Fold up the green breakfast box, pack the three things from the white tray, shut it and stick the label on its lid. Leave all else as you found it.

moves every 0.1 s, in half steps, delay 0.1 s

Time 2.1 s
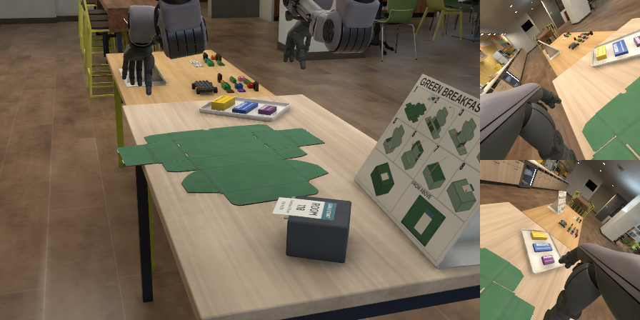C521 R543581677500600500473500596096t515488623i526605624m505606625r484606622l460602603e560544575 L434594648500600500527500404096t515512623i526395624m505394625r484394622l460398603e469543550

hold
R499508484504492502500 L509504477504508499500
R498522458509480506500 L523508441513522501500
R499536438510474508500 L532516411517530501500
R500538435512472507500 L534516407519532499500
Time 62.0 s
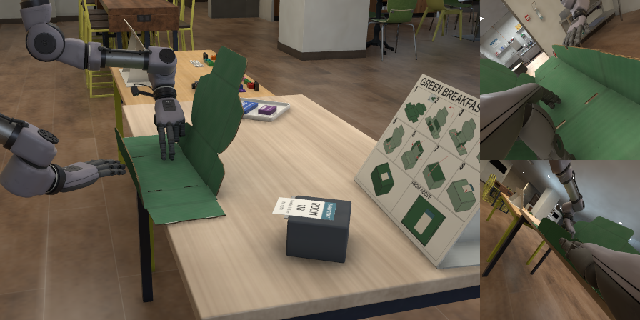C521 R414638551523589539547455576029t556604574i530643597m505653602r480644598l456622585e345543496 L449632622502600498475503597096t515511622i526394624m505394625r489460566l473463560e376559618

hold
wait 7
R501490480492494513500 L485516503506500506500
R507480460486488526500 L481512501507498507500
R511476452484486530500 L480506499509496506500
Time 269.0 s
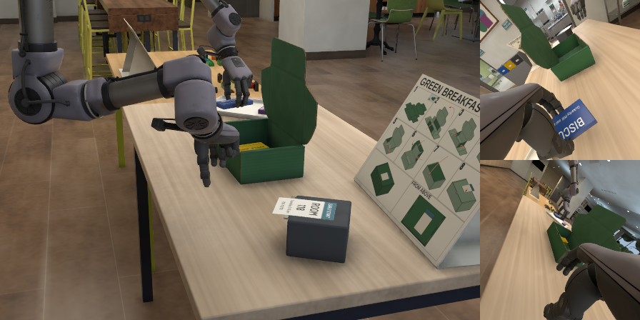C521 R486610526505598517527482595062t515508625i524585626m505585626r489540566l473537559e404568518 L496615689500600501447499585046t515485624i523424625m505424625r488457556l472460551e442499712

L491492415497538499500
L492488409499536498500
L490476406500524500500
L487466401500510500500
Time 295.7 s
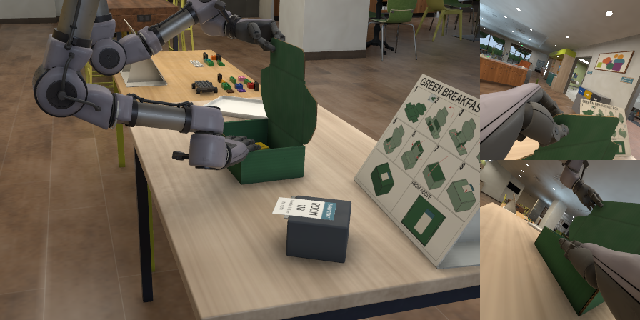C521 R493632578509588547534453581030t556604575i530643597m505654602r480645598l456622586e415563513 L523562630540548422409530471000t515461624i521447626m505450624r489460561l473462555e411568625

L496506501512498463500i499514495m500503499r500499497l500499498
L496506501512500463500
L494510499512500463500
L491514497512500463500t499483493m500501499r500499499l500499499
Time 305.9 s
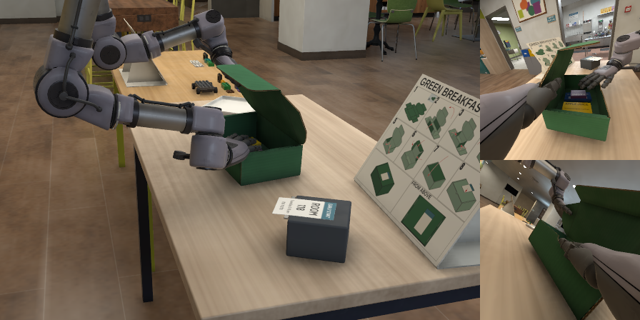C521 R493631578509587549536451580031t556604575i531645595m505654602r480645598l456620588e415563511 L492603640482590460415507553033t558397575i531352591m505346602r480355597l456378585e409568638

Ri500499500l500502498 L508502447504490502500t497498499
Ri500499499l500502497 L506504448506492501500i499505507
Ri500498501 L503506450507496503500i499507510
Rl500499500 L497510463508500504500t494497500i499509512
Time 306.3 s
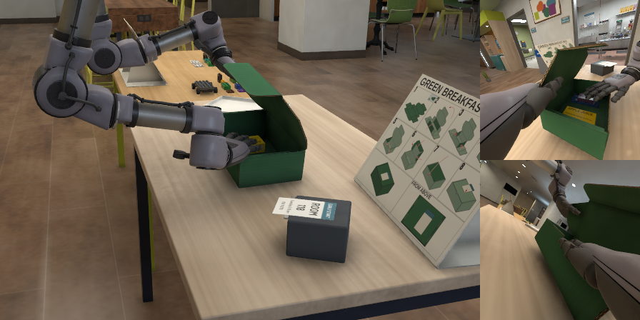C521 R493631578508587549537452580031t556604575i531646592m505654602r480645598l456621587e415563511 L496601631490589456409510540035t561398574i531350587m505346602r480355597l456378585e408569626

Ri499496504l500499501 L493512478t492496500i499510513
Ri500497504l499503496 Lt490496500i498511515
Ri500497504 Lt487495500i498513515
Ri500498505 Li498514517
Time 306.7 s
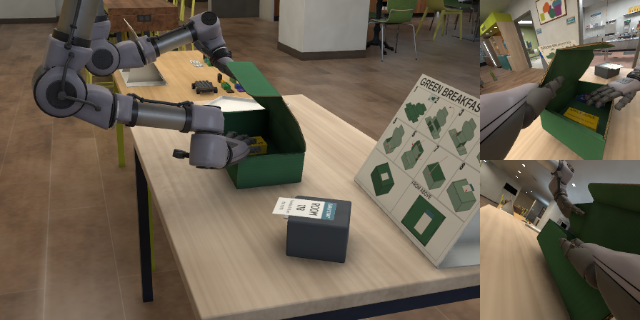C521 R493631577508587549536452580030t556604575i530644593m505654602r480645598l457618590e414563511 L497601628493589454407511536035t561398574i531350588m505346602r480355597l456378585e408569622

Lt491496500i498516517
Ri499496506 Lt492497500i498515516
Ri499494508 Lt490496500i498515516
Lt488495500i498515516
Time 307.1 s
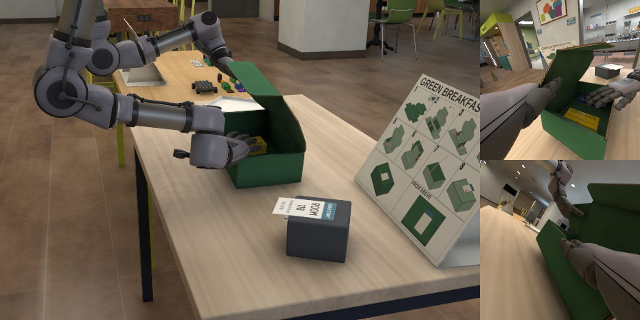C521 R493630578508587549537451579031t556604575i531646593m505654602r480645598l456620588e415563511 L497601628493588454407511536032t559398574i531355593m505346602r480355597l456378585e408569623

Ri499494508 L486516486t487495500i498516516
Ri499495506 L484520491t487495500i498514514
Ri499494507 L482526498i498514515
Ri499494507l500499501 L482528502
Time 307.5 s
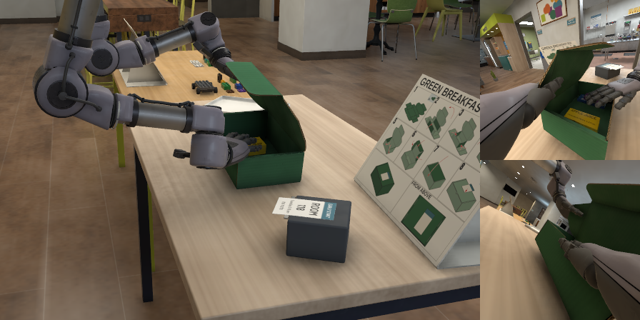C521 R493630578508587549537452579030t556604575i530644595m505654602r480645598l456620588e415563511 L497601629493588454407512536032t560398575i530356595m505346602r480355597l456378585e407569624

Ri499495506l500502497 L482528502t486494499i498514515
L484526506t485494499i498514514
L484526508t483494500
Ri500499501 L484526508
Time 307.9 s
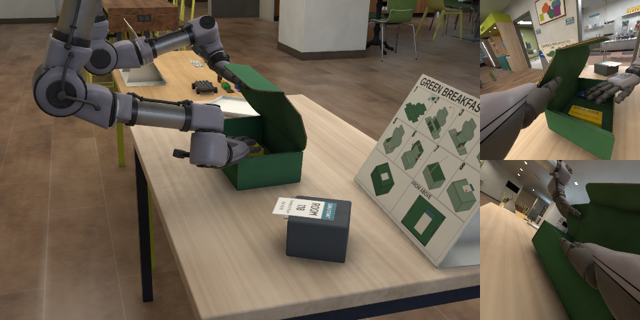C521 R493631577509588546536454581028t556603575i530640601m505654602r480645598l456620589e414563512 L495605632492589454408511537030t560397573i530358599m505346602r480355597l456378585e406569627

L486526507t482495500i498513511
Rt498501500 L487524509t485495500i499510509
Ri500503497 L487522513509508506500t486496500i499508507
Rt498501499i500504496 L488518525511516505500i499507506
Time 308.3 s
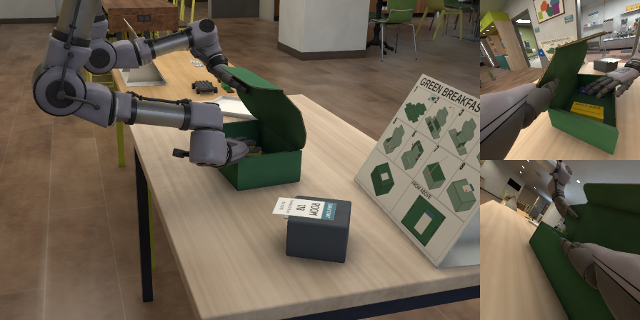C521 R493632578509589544535456582028t556604575i530639601m505654602r480645598l456620588e414563514 L493608635491589456408510538026t554395574i530362602m505346602r480355597l456378585e404569631

Rt498501499 L490512536511526502500t487496500i499506505
L492508546511530502500i499504503
Rt496502500i500501499 L487510557507528503500t489497500
Rt497501501 L482512563504528502500i500501501
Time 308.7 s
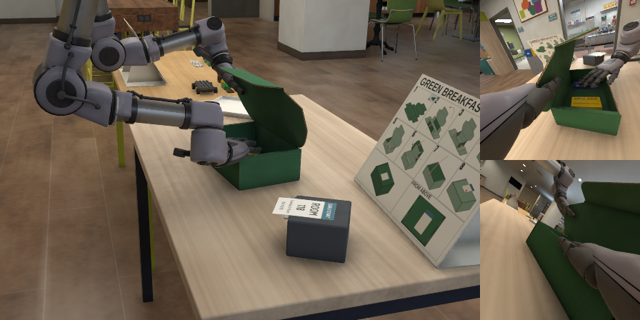C521 R493632578509590543535457583030t558603573i530643598m505654602r480645598l456620588e413563515 L493608642484592464417507555026t555396574i530363603m505346602r480355597l456378585e409568637

Rt495502501 L482512555500526500500i500502503
Rt496501501 L491506533499516498500i500502502
Li499504504
Rt495502500 Lt496499500
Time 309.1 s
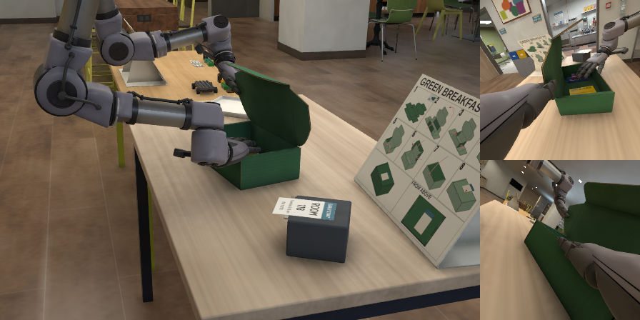C521 R493632578508590543534457583031t559603574i530644597m505654602r480645598l456620588e414563514 L491610651479593469425505566025t547393574i530359600m505346602r480355597l456378585e414565647

Rt493503500 Lt498499500i500503503
Rt492503500 Lt499500500
L494504506t499500500i500502502
Rt493502501 L493504512t499500500
Rt491503501 L496504515t502500500i500501501
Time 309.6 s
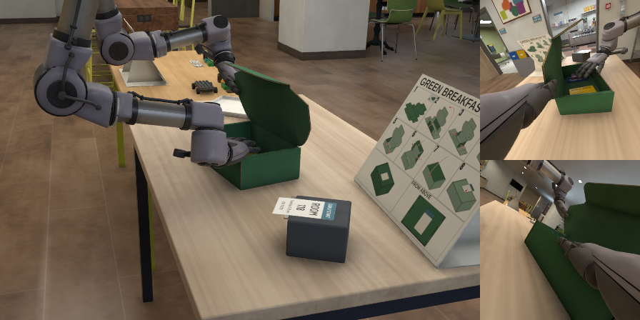C521 R493632578508590544534456583030t558603574i530644597m505654602r480645598l456620588e414563514 L491610652479592468425506566026t548394574i530359599m505346602r480355597l456378585e414565647

Rt490503501 L496504515t504501500
L496502512t504501500i500501500
Rt493503500 L495502511i500500499
Rt492503499 L498502511t501500500
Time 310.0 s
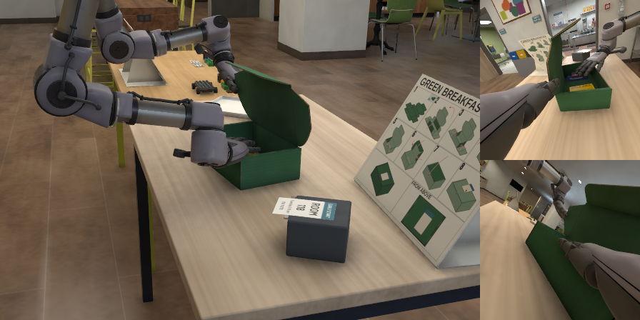C521 R493632578508590544534456583030t556603575i530644597m505654602r480645598l456620588e414563514 L490610655479593468425506566027t553395574i530359599m505346602r480355597l456378585e414564650

Rt493503499l500499501 L498502511t501501500i500499499
Rt492503500l500502497 L498502511i500499499
Rt491503500 L497502509t502501500i500499499
Rt492502500 L497502509t498499500i500499499
